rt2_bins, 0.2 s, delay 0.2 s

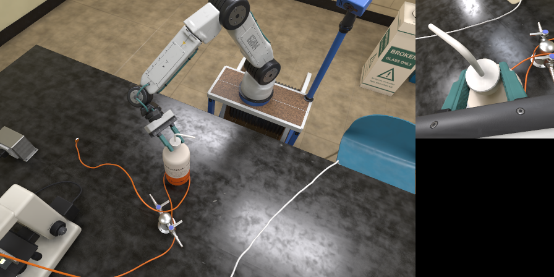R 794 -184 1016, 27 78 -56, 94 -34 -2, 44. Camera 1267 132 1910, -51 -20 -83, -43 90 4

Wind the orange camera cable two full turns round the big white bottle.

0 123 127 128 128 128 128 178
